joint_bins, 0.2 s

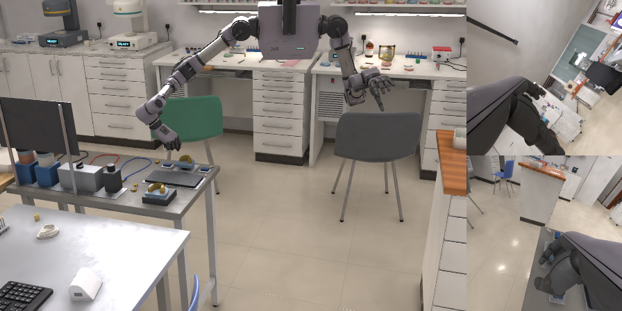R joints -3 55 72 91 -86 -77, 295 -547 67, -31 5 -95, 46 88 -10, 13, tips 15 27 124, 22 67 126, 5 43 74, -11 40 66, -27 37 59. L joints 0 18 125 0 -35 0, 559 338 376, 80 19 -57, -60 25 -76, 96, tips 15 12 123, 26 -105 124, 5 -106 125, -16 -106 122, -40 -102 103. Torso joints 719. Base. Camera 2393 -123 958, -91 -6 -40, -5 100 -3

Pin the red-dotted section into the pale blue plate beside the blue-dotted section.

120 135 116 145 156 114 34 128 128 128 128 128 128 128 128 128 128 128 128 128 128 128 128 128 128 128 128 128 255 128 128 128 128 128 128 128 128 128 128 128 128 128 128 128 128 128 128 128
